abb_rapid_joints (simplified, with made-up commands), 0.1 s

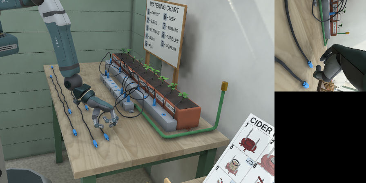R joints 85 67 98 -40 -54, 99 -628 862, -45 -50 -74, 72 -70 4, 9, tips 18 30 107, 17 65 108, 6 43 75. Torso joints 771. Base. Camera -662 -1162 1427, 81 43 -39, 49 -87 6
MoveAbsJ [84.7,67.0,97.8,-39.8,-54.4], v10, fine, tool0;
g_MoveTo 9.4;
Set_thumb [17.7,29.5,106.5];
Set_index [17.5,64.6,108.1];
Set_middle [6.4,43.3,74.5];
Set_torso [771.3];
Set_base [0.0,0.0,0.0];

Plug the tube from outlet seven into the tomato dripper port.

MoveAbsJ [84.9,69.3,95.9,-40.4,-54.6], v150, fine, tool0;
g_MoveTo 9.8;
Set_thumb [17.7,29.6,106.5];
Set_index [17.8,65.0,107.7];
Set_middle [6.4,43.3,74.0];
